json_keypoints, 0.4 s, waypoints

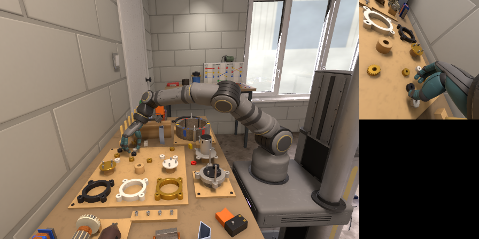R 611 -49 32, 0 0 -100, 82 57 0, 28, tips 13 19 105, 20 60 105, 5 60 106. Base. Camera 418 614 383, -1 -94 -33, -100 2 -3
{"arm": {"points": [610.5, -49.2, 152.1, 590.9, -63.0, 32.1, 630.2, -35.5, 32.1], "thumb": [12.8, 19.1, 104.7], "index": [20.0, 59.6, 105.5], "middle": [4.8, 59.8, 105.7]}, "base": [0.0, 0.0, 0.000]}

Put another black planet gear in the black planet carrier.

{"arm": {"points": [609.8, -49.7, 134.9, 591.7, -62.5, 14.9, 628.0, -37.1, 14.9], "thumb": [12.8, 21.1, 104.7], "index": [20.0, 57.6, 105.4], "middle": [5.8, 57.8, 105.7]}}
